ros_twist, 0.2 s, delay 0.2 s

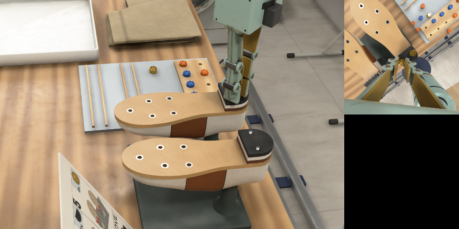R 483 -80 1077, 0 0 -100, -75 -67 0, 19. Base. Camera 818 810 1737, -17 -77 -62, -98 18 5

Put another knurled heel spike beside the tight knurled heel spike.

twist: {linear: {x: 0.000, y: 0.000, z: 0.000}, angular: {x: 0.00, y: 0.00, z: -1.52}}
gripper: {position: 0.010}
cmd_vel: {linear: {x: 0.000, y: 0.000}, angular: {z: 0.00}}
